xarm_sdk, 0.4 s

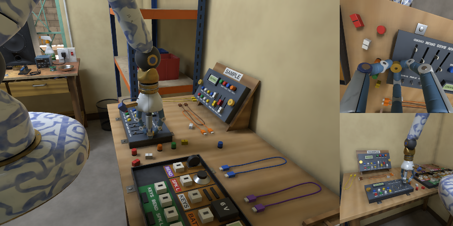R 420 162 45, 1 1 -100, 29 96 1, 18, tips 0 -18 145, 13 9 146, -13 10 146. Base. Camera 269 -465 426, 30 85 -43, 95 -32 1
arm.set_servo_cartesian([419.8, 161.6, 44.6, 179.5, 0.4, 163.3])
arm.set_gripper_position(105)
arm.move_thumb(0.0, -17.7, 145.4)
arm.move_index(13.0, 9.3, 145.7)
arm.move_middle(-13.4, 9.9, 145.8)
base.move(0.0, 0.0, 0.0)

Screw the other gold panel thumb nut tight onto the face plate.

arm.set_servo_cartesian([420.3, 160.4, 45.3, 179.5, -0.3, 111.0])
arm.set_gripper_position(16)
arm.move_thumb(0.0, -3.5, 138.4)
arm.move_index(-5.1, -3.4, 134.3)
arm.move_middle(4.9, -3.8, 133.0)
base.move(0.2, 0.0, 0.0)
